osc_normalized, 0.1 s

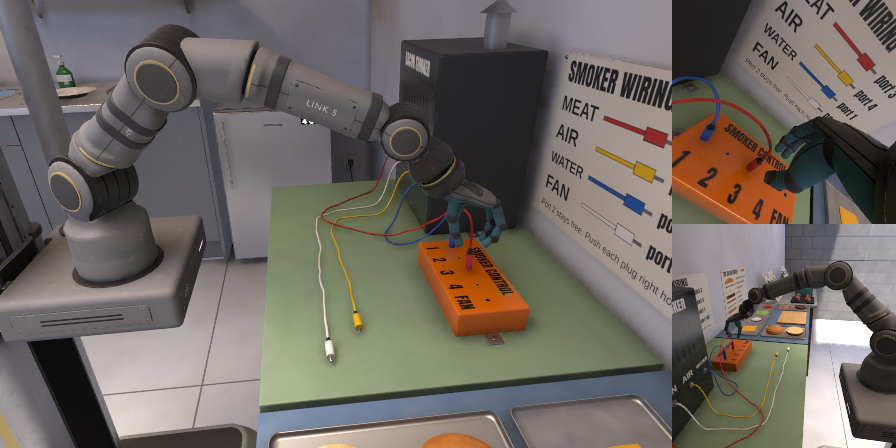R 648 -132 113, 7 5 -100, 99 -12 6, 26, tips 13 20 105, 20 58 105, 6 59 105. Base. Camera 378 -700 456, 9 88 -46, 99 -11 -3

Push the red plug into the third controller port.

[0.011, 0.019, -0.037, -0.001, 0.007, 0.006, 0.35, 0.000, 0.000, 0.000, 0.000, 0.000, 0.000, 0.000, 0.000, 0.000, 0.000, 0.000, 0.000]
